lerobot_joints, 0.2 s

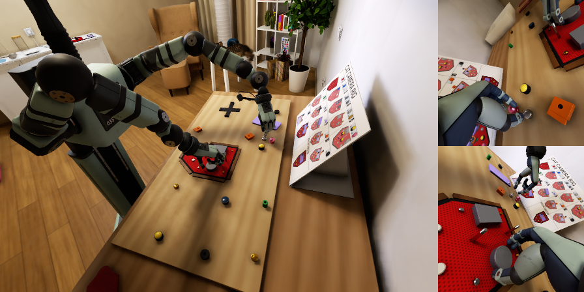R joints 130 2 34 114 17 17 -18, 485 -4 40, 2 1 -100, 87 50 2, 49, tips 12 8 104, 20 70 105, 5 70 105, -8 34 54. L joints 112 24 25 61 -5 -41 -70, 645 202 58, 0 0 -100, -54 84 0, 5, tips 12 -27 104, 13 -52 105, 5 -36 62, -8 -34 55. Torso joints 654. Base. Camera 743 -467 590, -32 68 -66, 94 33 -11
{"right_j1.pos": 129.9, "right_j2.pos": 1.9, "right_j3.pos": 33.9, "right_j4.pos": 114.0, "right_j5.pos": 16.6, "right_j6.pos": 17.4, "right_j7.pos": -17.6, "right_grip.pos": 61, "right_thumb_x.pos": 12.1, "right_thumb_y.pos": 8.2, "right_thumb_z.pos": 104.4, "right_index_x.pos": 19.6, "right_index_y.pos": 69.6, "right_index_z.pos": 105.2, "right_middle_x.pos": 5.4, "right_middle_y.pos": 69.7, "right_middle_z.pos": 104.7, "right_ring_x.pos": -8.2, "right_ring_y.pos": 34.1, "right_ring_z.pos": 53.7, "left_j1.pos": 111.9, "left_j2.pos": 23.7, "left_j3.pos": 24.9, "left_j4.pos": 60.5, "left_j5.pos": -4.6, "left_j6.pos": -41.0, "left_j7.pos": -70.1, "left_grip.pos": 6, "left_thumb_x.pos": 12.4, "left_thumb_y.pos": -26.6, "left_thumb_z.pos": 104.2, "left_index_x.pos": 12.9, "left_index_y.pos": -52.5, "left_index_z.pos": 104.8, "left_middle_x.pos": 5.3, "left_middle_y.pos": -36.4, "left_middle_z.pos": 62.4, "left_ring_x.pos": -8.2, "left_ring_y.pos": -33.6, "left_ring_z.pos": 55.1, "t1.pos": 653.6, "forward.pos": 0.0, "left.pos": 0.0, "turn_left.pos": 0.0}

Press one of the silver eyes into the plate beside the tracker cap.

{"right_j1.pos": 133.6, "right_j2.pos": 6.2, "right_j3.pos": 32.6, "right_j4.pos": 117.1, "right_j5.pos": 13.9, "right_j6.pos": 14.9, "right_j7.pos": -22.9, "right_grip.pos": 60, "right_thumb_x.pos": 12.9, "right_thumb_y.pos": 9.1, "right_thumb_z.pos": 104.5, "right_index_x.pos": 19.4, "right_index_y.pos": 70.1, "right_index_z.pos": 105.2, "right_middle_x.pos": 5.7, "right_middle_y.pos": 69.5, "right_middle_z.pos": 104.7, "right_ring_x.pos": -8.2, "right_ring_y.pos": 33.6, "right_ring_z.pos": 55.1, "left_j1.pos": 110.2, "left_j2.pos": 23.5, "left_j3.pos": 25.1, "left_j4.pos": 60.4, "left_j5.pos": -4.7, "left_j6.pos": -38.8, "left_j7.pos": -69.5, "left_grip.pos": 7, "left_thumb_x.pos": 12.3, "left_thumb_y.pos": -26.4, "left_thumb_z.pos": 104.2, "left_index_x.pos": 12.1, "left_index_y.pos": -52.5, "left_index_z.pos": 105.2, "left_middle_x.pos": 5.3, "left_middle_y.pos": -36.3, "left_middle_z.pos": 62.4, "left_ring_x.pos": -8.2, "left_ring_y.pos": -33.7, "left_ring_z.pos": 55.4, "t1.pos": 653.5, "forward.pos": 0.0, "left.pos": 0.0, "turn_left.pos": 0.0}
